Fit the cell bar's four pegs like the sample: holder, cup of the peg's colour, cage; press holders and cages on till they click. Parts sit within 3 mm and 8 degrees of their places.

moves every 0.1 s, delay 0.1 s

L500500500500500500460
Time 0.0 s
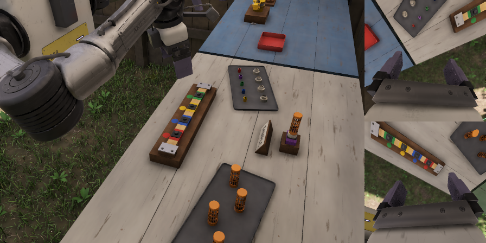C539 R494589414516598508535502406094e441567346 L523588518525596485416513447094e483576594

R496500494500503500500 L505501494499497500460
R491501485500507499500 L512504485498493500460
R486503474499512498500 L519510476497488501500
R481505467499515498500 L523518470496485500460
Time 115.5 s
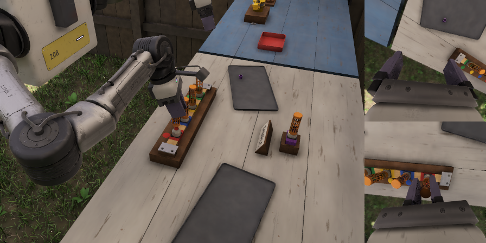C539 R495624411533594497490500400022e438592344 L523605521531595500497501400094e481583595

hold
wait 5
R500501500
R500502500
R500506500
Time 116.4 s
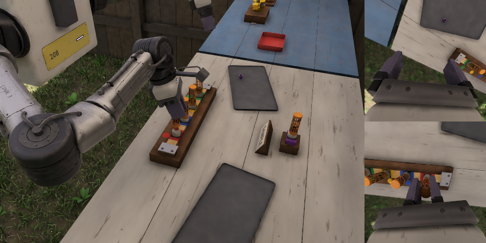C539 R495624411533594497490500400022e438592343 L523605521531595500497501400094e481583595

R500509500
R500509500
R500507500
R500505500
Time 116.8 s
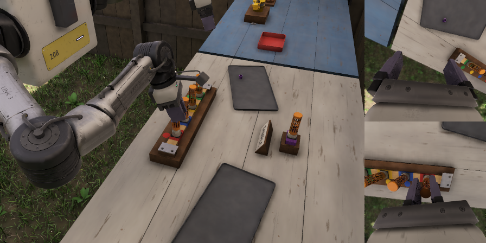C539 R495627411533594497490500400022e437593344 L523605521531595500497501400094e481583595

R500504500
hold
hold
hold
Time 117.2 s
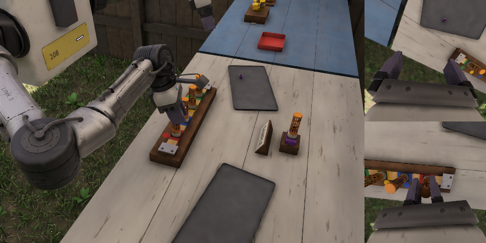C539 R495629411533594497490500400022e437594344 L523605521531595500497501400094e481583595

R500502500
R500505500
R500507500
R500509500
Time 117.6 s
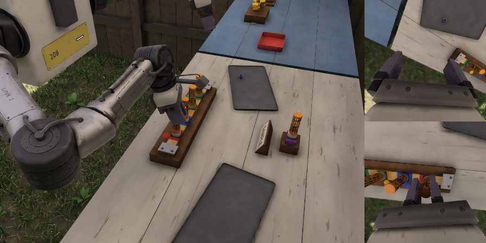C539 R495629411533594497490500400022e437595344 L523605521531595500497500400094e481583595

R500512500
R500514500
R500514500
hold
hold
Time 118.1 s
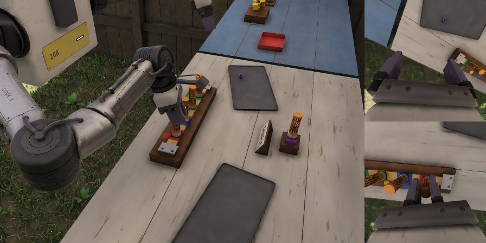C539 R495629411534594497490500400022e437595344 L523606521531595500497500400094e481583595

R499509501
R499504501
R499500501
R499497500
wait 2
